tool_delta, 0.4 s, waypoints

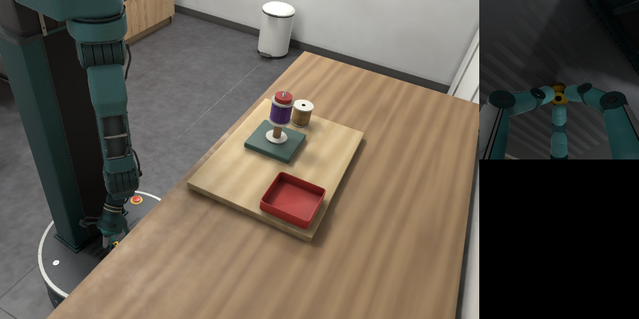R -339 1228 922, 0 100 0, 32 0 95, 16, tips 0 -16 150, 14 8 151, -15 9 151. Base. Camera 1520, 6 65 76, 100 -9 0

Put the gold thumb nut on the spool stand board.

R482501477500500500485t500506497i488493493m513492492 B500500500
